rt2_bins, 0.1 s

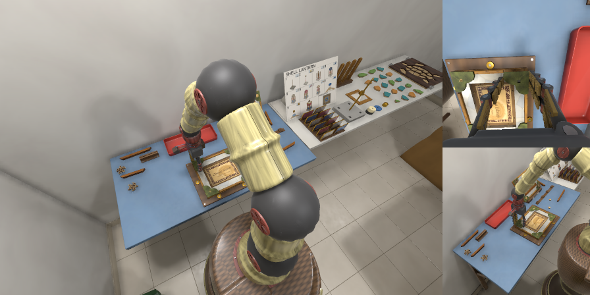R 524 1 67, 0 0 -100, 100 -9 0, 60. Base. Camera 40 154 899, 50 -30 -81, -52 -86 0

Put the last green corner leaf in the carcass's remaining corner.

0 128 126 128 128 128 128 157 128 128 128
